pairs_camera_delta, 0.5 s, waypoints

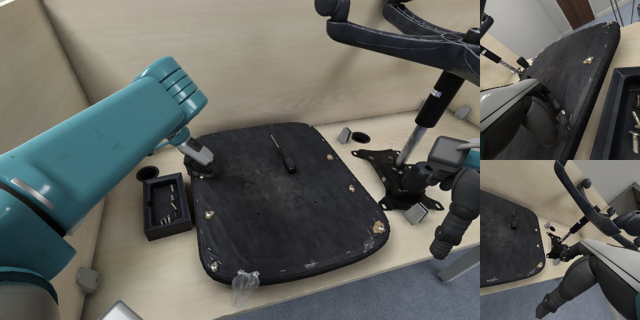R 253 63 299, 0 73 69, 51 -59 62, 96, tips 15 -12 123, 21 106 124, 4 106 125. L -111 53 718, 1 73 69, -97 -17 20, 6, tips 20 -31 106, 18 -61 107, 7 -44 67. Camera 596, 0 -73 -69

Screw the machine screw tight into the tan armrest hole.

R: position x=+0 y=+0 z=+0 | L: position x=-4 y=+2 z=+1 rotation rx=-0.2 ry=-47.0 rz=-43.9 grip=-1 thumb thumb_x=-2 thumb_y=-1 thumb_z=+1 index index_x=+0 index_y=-1 index_z=+1 middle middle_x=+0 middle_y=+0 middle_z=+5
